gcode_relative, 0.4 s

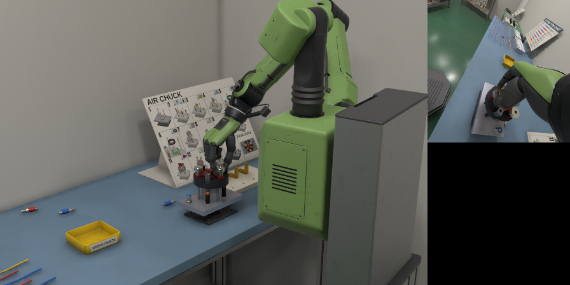R 425 -221 150, -1 0 -100, 35 94 0, 9, tips 12 31 124, 17 65 126, 7 45 69, -10 42 61. Base. Camera -526 1095 778, 56 -76 -32, -80 -59 0

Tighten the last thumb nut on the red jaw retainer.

G91 G1 X0.0 Y0.0 Z0.0 A0.0 B0.0 C0.0 S16.7
M100 (thumb) -2.5 -14.4 2.9
M100 (index) -1.9 14.9 1.6
